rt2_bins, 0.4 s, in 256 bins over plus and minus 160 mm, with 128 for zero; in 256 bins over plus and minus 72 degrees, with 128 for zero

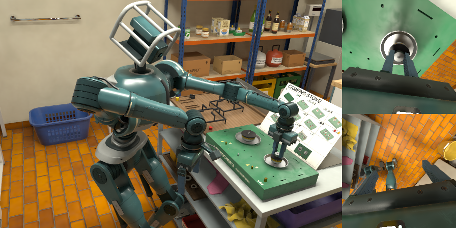R 389 -304 1036, 0 0 -100, 0 -100 0, 110. L 617 170 932, 0 0 -100, 88 -47 0, 23. Base. Camera 653 -1040 1662, -37 81 -45, 90 44 4

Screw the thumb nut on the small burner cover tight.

0 128 128 128 128 128 128 0 128 128 128 128 128 51 255 128 128 128
